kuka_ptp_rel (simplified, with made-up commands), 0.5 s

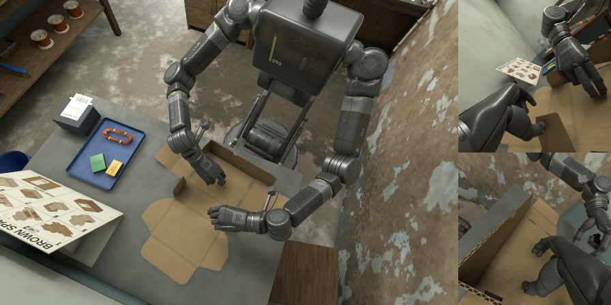R joints 52 25 -51 84 77 -75 -47, 486 -53 17, 1 0 -100, 4 100 0, 62, tips 16 8 124, 24 85 125, 6 85 125, -10 41 66, -21 39 60. L joints 53 21 -38 64 93 -56 -60, 611 53 71, 18 -43 -88, -33 82 -47, 24, tips 16 -20 125, 15 -75 125, 6 -43 74, -10 -40 66, -21 -39 59. Torso joints 274. Base. Camera 724 132 900, -37 -19 -91, -53 85 4

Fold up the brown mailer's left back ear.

R: GRIP(46.8)
R: SET_thumb({thumb_x -0.9, thumb_y 0.7, thumb_z -0.1})
L: PTP_REL {A1 -0.52, A2 -3.53, A3 -1.64, A4 -3.78, A5 -2.25, A6 1.98, A7 -1.35}
L: GRIP(22.9)
L: SET_thumb({thumb_x -1.8, thumb_y 0.7, thumb_z -0.5})
